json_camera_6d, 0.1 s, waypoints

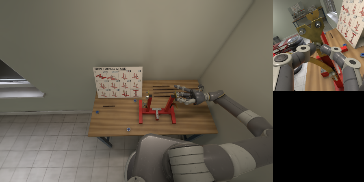R 296 50 838, -100 4 6, 4 -49 87, 9, tips 0 -17 176, 30 123 159, 0 15 178, -30 125 157. Base. Camera 981, 0 -55 -83
{"arm": {"position": [0.296, 0.050, 0.838], "rotation": [-0.063, -0.869, -0.490, 0.039, -0.493, 0.869], "gripper": 0.009, "thumb": [0.000, -0.017, 0.176], "index": [0.030, 0.123, 0.159], "middle": [0.000, 0.015, 0.178], "ring": [-0.030, 0.125, 0.157]}, "base": [0.000, 0.000, 0.000]}

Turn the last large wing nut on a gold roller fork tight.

{"arm": {"position": [0.296, 0.050, 0.837], "rotation": [-0.034, -0.999, -0.041, 0.059, -0.043, 0.997], "gripper": 0.008, "thumb": [0.000, -0.017, 0.176], "index": [0.030, 0.123, 0.159], "middle": [0.000, 0.014, 0.178], "ring": [-0.030, 0.124, 0.157]}, "base": [0.000, 0.000, 0.000]}
